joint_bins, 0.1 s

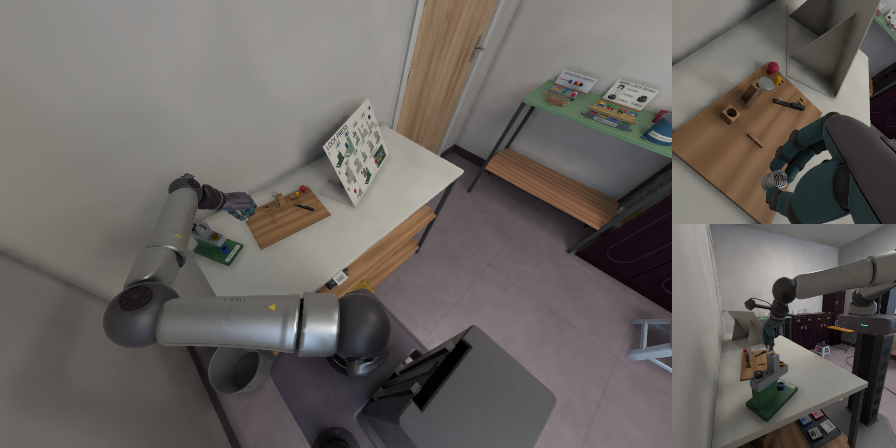R joints -49 79 -77 77 40 65 75, 618 4 138, 1 0 -100, 3 -100 0, 12, tips 15 33 125, 24 61 125, 6 58 125, -10 41 59, -21 41 54. Torso joints 728. Base. Camera -1 108 805, 46 -39 -80, -65 -76 0

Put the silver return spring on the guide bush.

124 129 127 121 128 136 136 0 128 127 128 128 128 128 128 128 128 128 128 129 128 127 129 128 128 128 128
